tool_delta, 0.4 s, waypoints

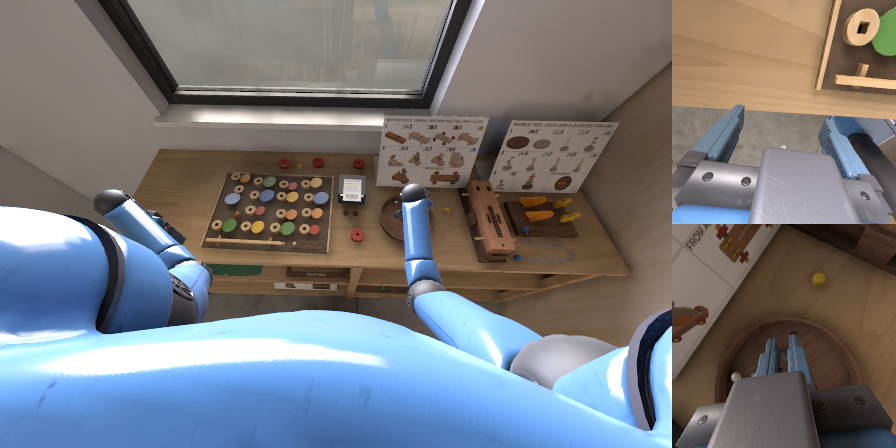R 348 761 504, 46 80 38, 64 0 -76, 14. L -605 732 340, 0 100 0, 99 0 -15, 94. Base. Camera 1650, 0 88 48, 100 0 0

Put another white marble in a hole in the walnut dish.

R510516533496506505486 L500500500
